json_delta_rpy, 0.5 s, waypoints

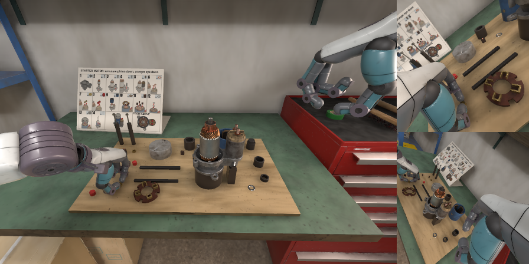R 570 -239 297, 0 0 -100, 84 54 0, 7, tips 24 39 134, 26 78 136, 9 54 93. L 632 256 14, 1 1 -100, -99 14 -1, 0, tips 24 -43 133, 27 -70 136, 9 -55 79. Base. Camera 257 2 435, 86 2 -52, 2 -100 0

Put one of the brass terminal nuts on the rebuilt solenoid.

{"right": {"position": {"x": 0.2, "y": 0.1, "z": -0.1}, "thumb": {"thumb_x": 0.1, "thumb_y": 0.0, "thumb_z": 0.0}, "index": {"index_x": -0.1, "index_y": -0.1, "index_z": -0.1}, "middle": {"middle_x": 0.0, "middle_y": 0.0, "middle_z": 0.2}}, "left": {"position": {"x": 3.1, "y": -20.9, "z": 89.6}, "rotation": {"roll": 0.0, "pitch": 0.0, "yaw": -6.0}, "thumb": {"thumb_x": 0.7, "thumb_y": -4.6, "thumb_z": -1.7}, "index": {"index_x": 1.0, "index_y": 3.5, "index_z": -1.7}, "middle": {"middle_x": 0.0, "middle_y": -0.2, "middle_z": -0.4}}, "base": {"forward": -0.1, "left": 0.0, "turn_left": 0.0}}
